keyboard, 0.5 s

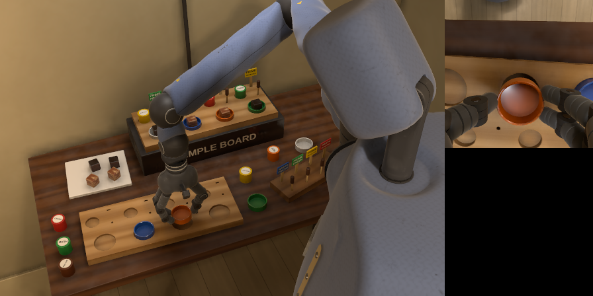R -163 1229 1112, -1 100 0, -95 0 -31, 51, tips 0 -37 176, 15 36 178, -15 37 178. Base. Camera 1298, -2 66 75, 100 4 0

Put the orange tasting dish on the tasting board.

> f20 s1 x15 thumb 0 -1 0 middle 0 1 0
